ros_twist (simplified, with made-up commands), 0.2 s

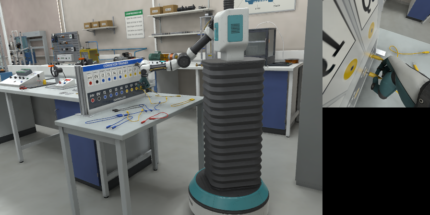R 582 -456 865, 55 3 -83, -59 -69 -42, 1, tips 18 35 106, 19 56 107, 7 45 63, -10 43 56, -22 42 51. Base. Camera 568 1719 1256, -7 -97 -25, -99 8 -6

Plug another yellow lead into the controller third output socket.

twist: {linear: {x: 0.014, y: -0.009, z: 0.000}, angular: {x: -0.12, y: -0.17, z: -0.10}}
gripper: {position: 0.000}
thumb: {thumb_x: -0.003, thumb_y: 0.012, thumb_z: -0.006}
index: {index_x: 0.000, index_y: -0.001, index_z: 0.007}
middle: {middle_x: 0.000, middle_y: 0.000, middle_z: 0.000}
ring: {ring_x: 0.000, ring_y: 0.000, ring_z: 0.000}
little: {little_x: 0.000, little_y: 0.000, little_z: 0.000}
cmd_vel: {linear: {x: 0.000, y: 0.000}, angular: {z: 0.00}}
